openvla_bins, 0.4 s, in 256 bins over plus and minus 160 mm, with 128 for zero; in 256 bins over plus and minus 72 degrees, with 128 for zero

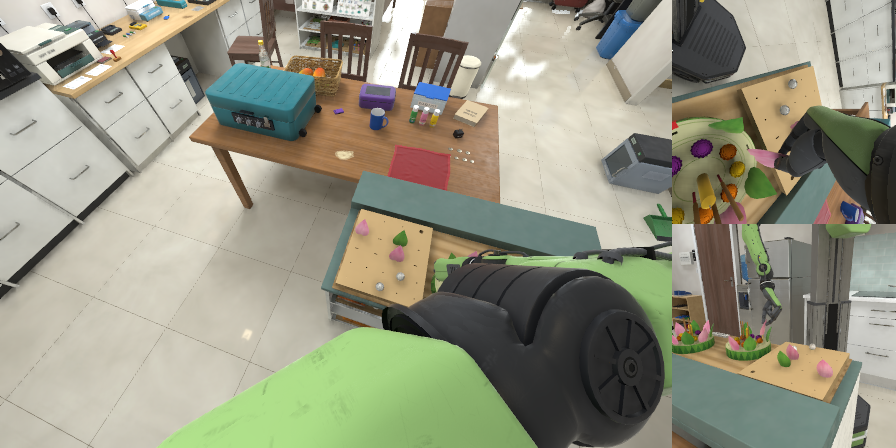R 357 145 775, 40 3 92, -91 14 39, 0, tips 16 39 125, 17 56 125, 7 45 63, -10 43 56. Base. Head -28 58. Camera 897, 0 -53 -85

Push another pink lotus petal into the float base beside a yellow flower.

120 123 139 136 136 141 0 128 128 128 128 128 128 128 128 128 128 128 128 128 128 128 128 128
